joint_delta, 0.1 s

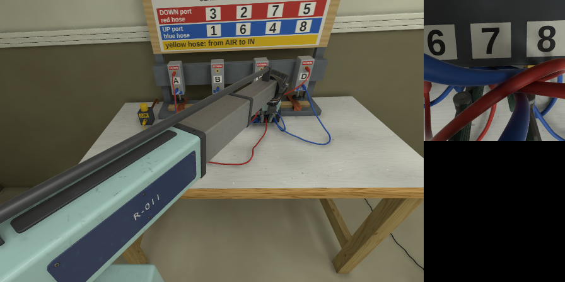R joints 32 83 198 198 11 -67 -35, 842 -454 42, 33 0 -95, -1 -100 0, 26. Torso joints 715. Base. Camera 27 -236 563, 78 4 -62, 2 -100 -5

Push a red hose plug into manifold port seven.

R503503495495500497498501
